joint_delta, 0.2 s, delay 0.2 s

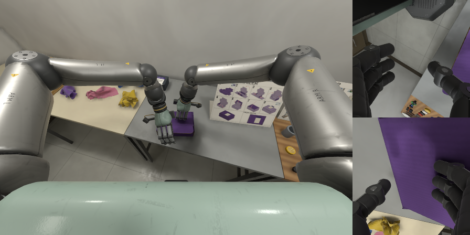R joints 94 17 -113 92 -58 -5 -12, 568 -27 957, 17 13 -98, -98 6 -17, 59, tips 0 -39 145, 23 39 147, 0 38 147, -23 37 147. L joints 93 27 -105 106 -65 31 -12, 368 29 1022, -50 -26 -83, 87 -12 -48, 47, tips 0 33 145, 23 -31 147, 0 -31 147, -23 -31 147. Torso joints 838. Base. Head 0 56. Camera 128 -1 1553, 56 0 -83, 0 -100 0

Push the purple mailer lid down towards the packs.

R499502499502501498500501i500505500m500500500r500500500 L509459490466483517474499t500500500i500500500m500500500r500500500 B500500500
